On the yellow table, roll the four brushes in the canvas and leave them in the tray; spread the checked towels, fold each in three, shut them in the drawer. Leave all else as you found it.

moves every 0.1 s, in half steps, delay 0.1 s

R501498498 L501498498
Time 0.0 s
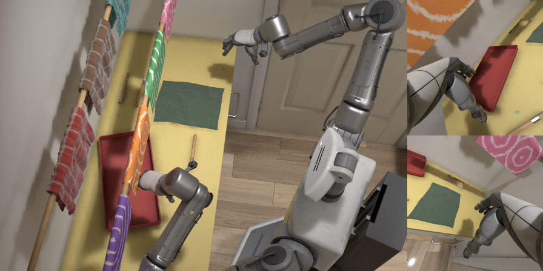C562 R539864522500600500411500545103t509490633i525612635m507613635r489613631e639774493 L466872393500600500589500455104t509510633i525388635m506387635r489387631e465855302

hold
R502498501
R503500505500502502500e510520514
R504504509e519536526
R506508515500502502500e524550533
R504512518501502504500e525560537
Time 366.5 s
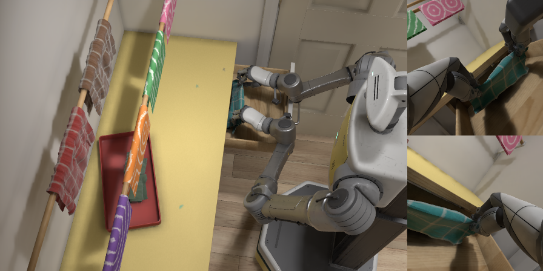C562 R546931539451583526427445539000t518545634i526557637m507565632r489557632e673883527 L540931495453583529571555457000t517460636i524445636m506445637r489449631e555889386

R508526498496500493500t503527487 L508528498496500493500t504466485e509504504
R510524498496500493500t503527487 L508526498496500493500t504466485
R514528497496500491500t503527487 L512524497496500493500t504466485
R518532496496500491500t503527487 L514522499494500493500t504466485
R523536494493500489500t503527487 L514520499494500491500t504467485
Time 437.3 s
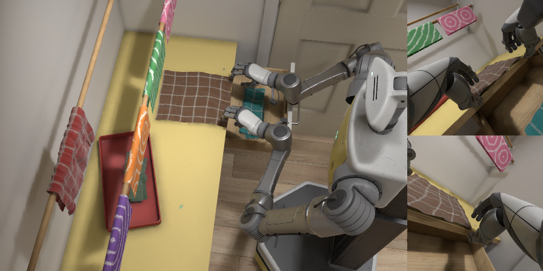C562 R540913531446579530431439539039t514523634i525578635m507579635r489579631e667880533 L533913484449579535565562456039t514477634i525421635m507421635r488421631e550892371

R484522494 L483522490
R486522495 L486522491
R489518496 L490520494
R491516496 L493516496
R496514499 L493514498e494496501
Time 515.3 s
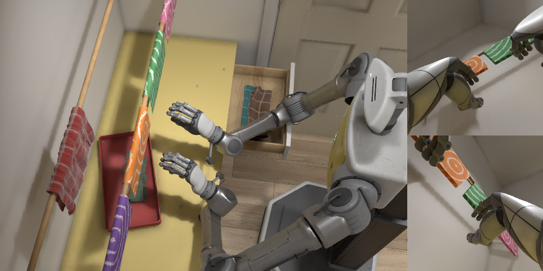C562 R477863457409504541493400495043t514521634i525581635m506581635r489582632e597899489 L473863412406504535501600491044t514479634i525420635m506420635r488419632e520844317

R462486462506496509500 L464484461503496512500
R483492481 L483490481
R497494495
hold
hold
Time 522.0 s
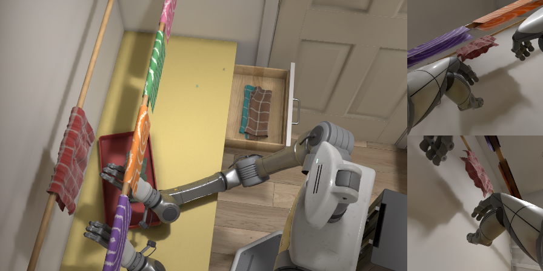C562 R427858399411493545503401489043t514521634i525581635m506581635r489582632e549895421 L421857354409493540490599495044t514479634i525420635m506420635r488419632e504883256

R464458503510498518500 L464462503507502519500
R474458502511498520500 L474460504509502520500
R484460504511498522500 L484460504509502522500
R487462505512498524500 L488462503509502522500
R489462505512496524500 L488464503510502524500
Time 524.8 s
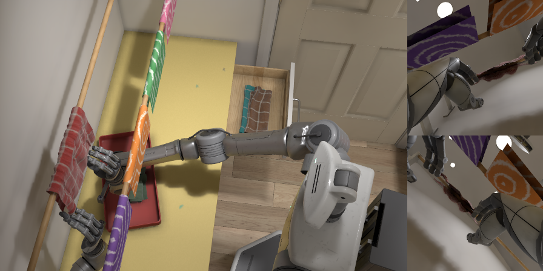C562 R419823399435426516568433470043t514521634i525581635m506581635r489582632e514858427 L413823355440426530429567521044t514479634i525420635m506420635r488419632e479867279

hold
R509486504500496500500 L507488502500498502500
R516478506500490500500 L511478504
R519474510500488500500e505492528 L516472506
R518474508500488502500e504488526 L514472507
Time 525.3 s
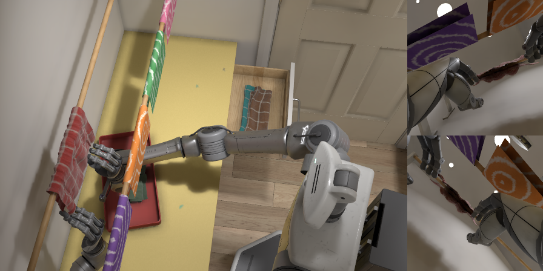C562 R420821400434426513569433473043t514521634i525581635m506581635r489582632e515859430 L414821356440426530428566521044t514479634i525420635m506420635r488419632e479866279

R514472507500490502500e498486519 L511474504500498500500
R511474504500490500500 L506474501
R507472502 L504472501
R506472501 L504472501
R505470503 L504472501
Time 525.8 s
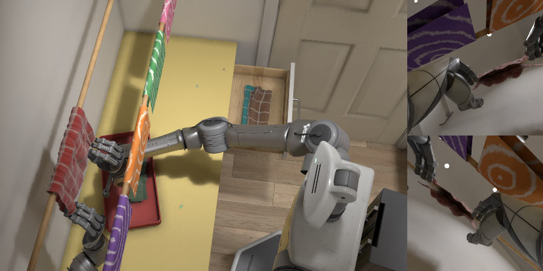C562 R422814401433426508571433478043t514521634i525581635m506581635r489582632e516857437 L416814356439426529428567520044t514479634i525420635m506420635r488419632e478865277

R505472503 L504472501
R504472501 L504470501
R504472499 L502470501
R502470501 L502470501e495496505
R502470501 L502472501
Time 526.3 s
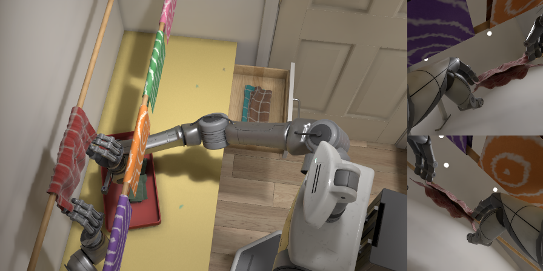C562 R422807401433426508571433478043t514521634i525581635m506581635r489582632e516855439 L416807356439426529428567520044t514479634i525420635m506420635r488419632e477862276

R500470502 L502472501
R500472502 L500470500
R500472502 L500472500
R499474502 L500474502
R500482502 L500482502
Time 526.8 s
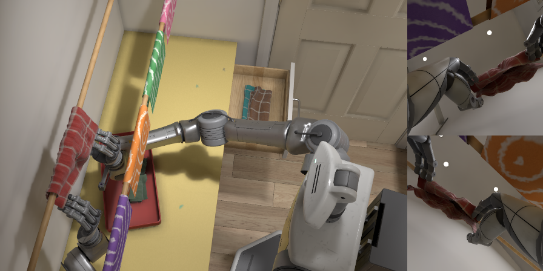C562 R422800401433426508571433478043t514521634i525581635m506581635r489582632e515852440 L415800356439426529428567520044t514479634i525420635m506420635r488419632e476860276

hold
hold
L504498501
hold
hold
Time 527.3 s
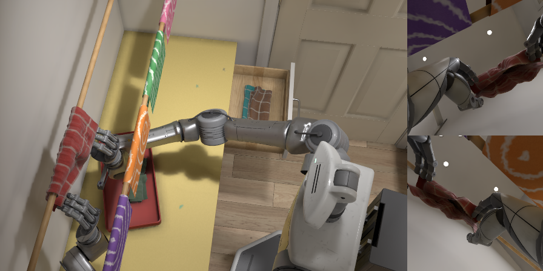C562 R421799401433426508571433478043t514521634i525581635m506581635r489582632e514851441 L415799356440426529428567520044t514479634i525420635m506420635r488419632e475859276

hold
hold
hold
R496496501500502500500t500502500i500499500m500498500r500498500 L499498502t500498500i500501500m500502500r500502500
R490496502500506500500t501505500i500496500m500495500r500494500 L492498502t501495500i500504500m500505500r500506500
R490498502m500495500 L490496502
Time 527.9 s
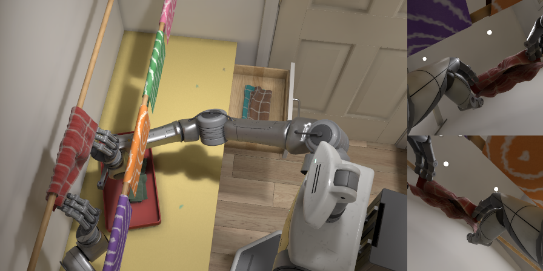C562 R421799401433426508571433478043t514521634i525581635m506580635r489581632e514851440 L414799356440426529428567520043t514479634i525420635m506420635r488419632e475859276

R492500502t501504500i500496500m500495500r500494500 L493498504t501496500i500504500m500505500r500506500
Rt501504500i500496500m500495500r500494500 L500498502t500497500i500504500m500505500r500506500
R500496502i500496500m500495500r500494500 Lt500497500i500504500m500505500r500506500
R504496501t501503500i500496500m500495500r500494500 L508496500t500497500i500504500m500505500r500506500
R506496501t501503500i500496500m500495500r500494500 Lt501497500i500504500m500505500r500506500
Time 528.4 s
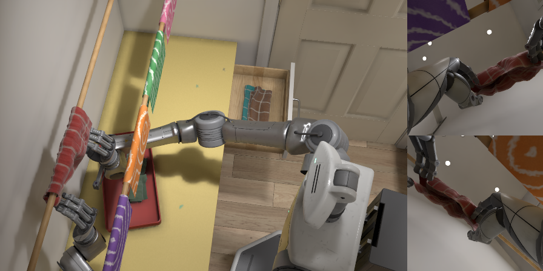C562 R418799401433426510570433476029t515528634i525574635m506572635r489571632e513849438 L412799357440426529428567520030t515473634i525426635m506428635r488429632e474858277

R509498502t501503500i500496500m500495500r500494500 L506498501t501497500i500504500m500505500r500506500
R509498502t501504500i500496500m500495500r500494500 L508498500t501497500i500504500m500505500r500506500
R509498502i500496500m500495500r500494500 L508498500t501496500i500504500m500505500r500506500
R508498500t501504500i500496500m500495500r500494500 L508498500i500504500m500505500r500506500
R508498500t501504500i500496500m500495499r500494500 L509498502t501496500i500505500m500505500r500506499
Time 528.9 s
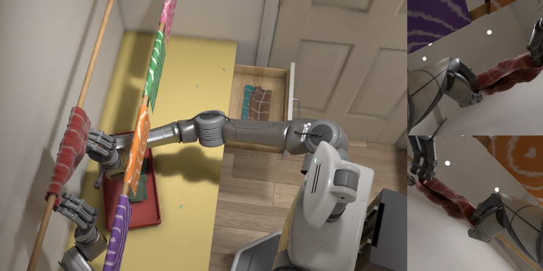C562 R419799401433426510570433477017t516532634i525568635m506564636r489562632e513850439 L413799356439426529428567520018t515469634i525432635m506436635r488438632e475859276

R508498500i500496500m500494499r500494500 L509498502t501496500i500505500m500505500r500506499
R509498502t501504500i500496500m500495500r500494499 L508496500i500505500m500505500r500506500
Rt501504500i500496500m500496500r500495499 L506496501t501496501i500505500m500505500r500505500
Ri500496500m500496500 Li500505500m500505500
Rt501504500i500496500m500495500 Lt501495500i500505500m500505500
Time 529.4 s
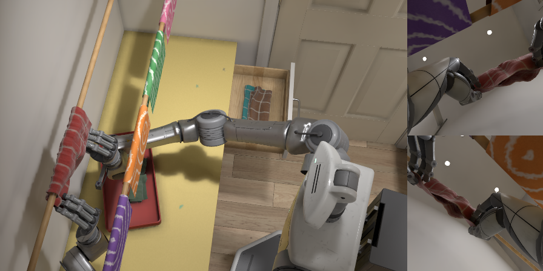C562 R420799401433426510570433476005t517538634i525562635m506557635r489553631e514851440 L415799356439426529428567520006t516463634i525440636m506444636r488447632e475859276

Rt501504500i500495500 Lt501494500i500505500m500504500
Ri500495500m500497500 Lt501494500i500506500
Rt501505500i500495500 Lt501494500i500505499
Rt501506500i500494499 Lt501492499
Lt501489497i499505498m500504498
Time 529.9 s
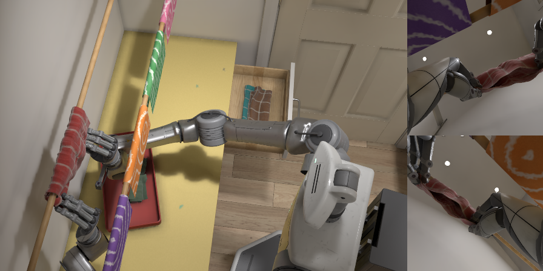C562 R420799401433426510570433476000t517540635i525556636m507554636r489552631e514851440 L415799356440426529428567520000t517460636i525445636m506447637r488449631e475859276

Rt501504499i499498499 Lt503478492i497511495m500507496
Rt502515495i497492497m499493497 Lt504469486i495517492m499510494
Rt503525490i496486494m499490495 Lt504467485i494519492m499511494
Rt504532486i495482492m499488494 Lt504468485
Rt504531486 Lt504469486
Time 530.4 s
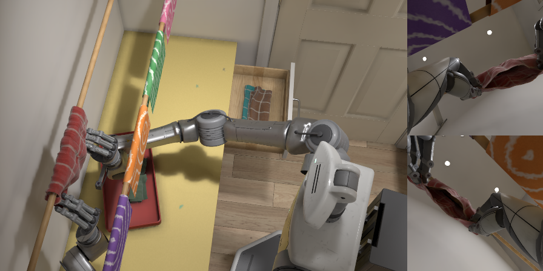C562 R420799401433426510570433476000t517542635i526554636m506553637r489552631e514851440 L415799356440426529428567520000t517457635i525445636m507447636r488449631e475859276

Rt504530486 Lt504469486
Rt504530486 Lt504469486i494517492
Rt504530486 Lt504469486
Rt504530486 L504500501t504469486
R504504501499502502500t504530486 L502506501t504469486
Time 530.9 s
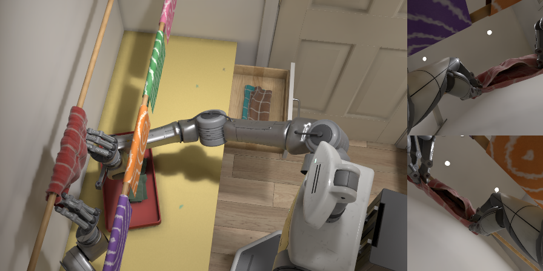C562 R420799401433426510570433476000t517544635i526553636m506553636r489552631e514851440 L415799356440426529428567520000t517456635i526446636m509447636r488449631e475859276

R504514501t504530486 L502514501t504469486
R502524501500504500500t504530486 L500522502t504469486
R500530502t504530486 L500530502t504469486
R500534500500506500500t504530486 L500532502t504469486
R502534500t504530486 L500534500t504469486
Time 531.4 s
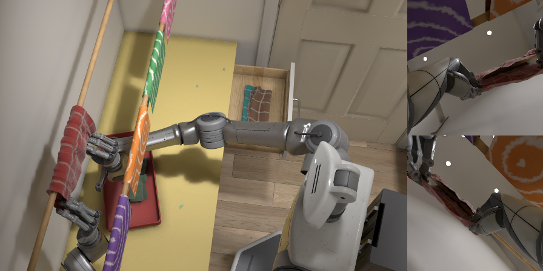C562 R420804401434426511570433475000t517544635i526553636m506553636r489552631e514852438 L414804356439426529428567520000t517456635i526446636m509447636r488449631e476861276

R502534500500506500500t504530486 L500534500t504469486
R502532501t504530486 L500534502t504469486
R502526501500504500500t504530486 L503526503t504469486
R502518501t504530486 L502518501t504469486
R502508501t504530486 L502508501t504469486
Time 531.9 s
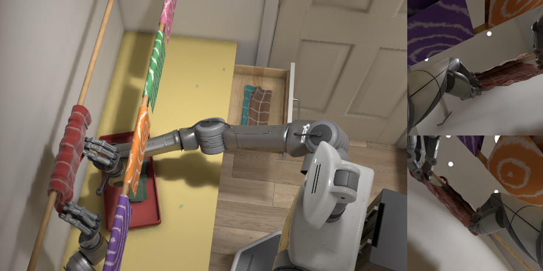C562 R419813401434426514569433472000t517544635i526553636m506553636r489552631e514855434 L414813356440426529428567520000t517456635i526446636m509447636r488449631e477863278

R504502501t504530486 Lt504469486
Rt504530486 Lt504469486
Rt504530486 Lt504469486
Rt504530486 Lt504469486
Rt504530486 Lt504469486
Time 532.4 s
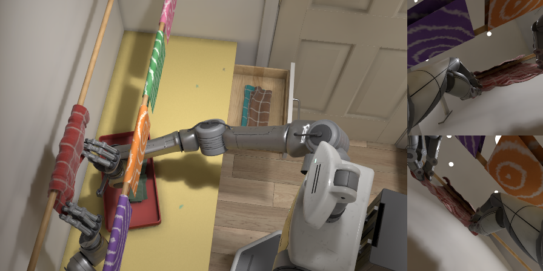C562 R419814401434426514569433472000t517544635i526553636m506553636r489552631e514855433 L413814357440426529428567520000t517456635i526446636m509447636r488449631e477864279

Rt504530486 Lt504469486
Rt504530486 Lt504469486
Rt504530486 Lt504469486
Rt504530486 Lt504469486
Rt504530486 Lt504469486
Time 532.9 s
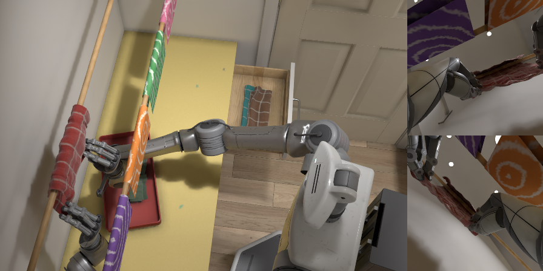C562 R419814401434426514569433472000t517544635i526553636m506553636r489552631e514855433 L413814357440426529428567520000t517456635i526446636m509447636r488449631e477864279

Rt504530486 Lt504469486
Rt504530486 Lt504469486
Rt504530486 Lt504469486
Rt504530486 Lt504469486
Rt504530486 Lt504469486
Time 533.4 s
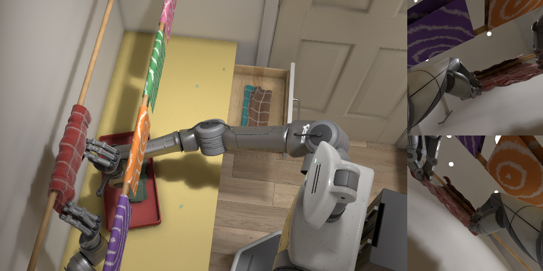C562 R419814401434426514569433472000t517544635i526553636m506553636r489552631e514855433 L413814357440426529428567520000t517456635i526446636m509447636r488449631e477864279

Rt504530486 Lt504469486
Rt504530486 Lt504469486
Rt504530486 Lt504469486
Rt504530486 L504498501t504469486
R506506501500504500500t504530486 L506506501t504469486
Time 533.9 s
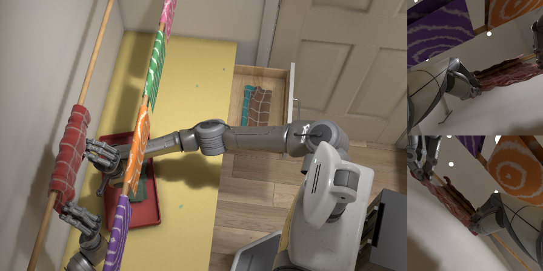C562 R419814401434426514569433472000t517544635i526553636m506553636r489552631e514855433 L413814357440426529428567520000t517456635i526446636m509447636r488449631e477864279

R508516500500508498500t504530486 L508516500500502498500t504469486
R510530500497512497500t504530486 L510530500499504496500t504469486
R512538499497514497500t504530486 L512540499499504496500t504469486
R512544497499516496500t504530486 L512546499499504496500t504469486
R512546497499516494500t504529486 L512546499497504495500t504469486
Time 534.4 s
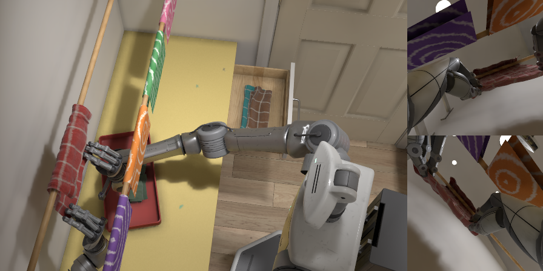C562 R420820401434427520565432467000t517544635i526553636m506553636r489552631e516859432 L415820356439427531430568521000t517456635i526446636m509447636r488449631e479866278

R514546499495512489500t503529486 L514546499495502489500t504469486
R514546499492508485500t503529486 L514546499494500485500t504469486e527528485
R516544498490504482500t503529486 L514544499491500481500t504469486e530530480
R514542499489502478500t503529486 L512542499491500478500t504470486e529526477
R510538500488502476500t503529486e534544498 L510538500490498476500t504470486
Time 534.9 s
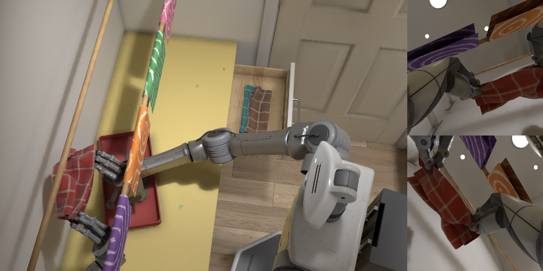C562 R423833401429436530554423465000t518545634i527554636m506553636r489552631e522868432 L417833356431436535438576519000t517456635i526446636m509447637r488449631e485873274

R506532501489502478500t503529487 L506532501488498476500t504470486
R504522501490502482500t503529487 L504522501491498480500t504470486
R502512500492502485500t503529487 L502512501492498485500t504470486
R500506502496502491500t503529487 L502506501t504470486
R502500501t503529487 Lt504470486
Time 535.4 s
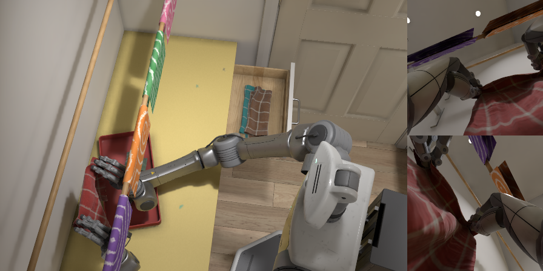C562 R423842401419453537538412472000t518545634i527554636m506553637r489552631e529877432 L418842356420453538454588511000t517456635i527446636m509446637r488449631e491876267

Rt503529487 L502498501500500500500t504470486
Rt503529487 Lt504470486
Rt503529487 Lt504470486
Rt503529487 Lt504470486
Rt503529487 Lt504470486
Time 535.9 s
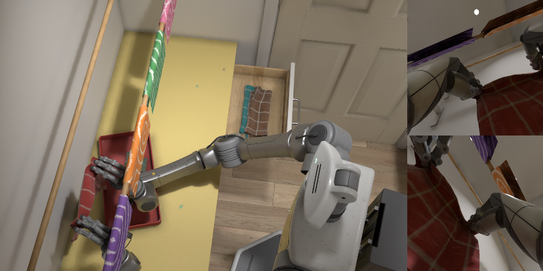C562 R423842401419455537537411472000t518545635i527554636m506553637r489552631e530877432 L417842356420454538455589510000t517455635i527446636m509446637r488449631e491877267

Rt503529487 Lt504470486
Rt503529487 Lt504470486
Rt503529487 Lt504470486
Rt503529487 Lt504470486
Rt503529487 Lt504470486
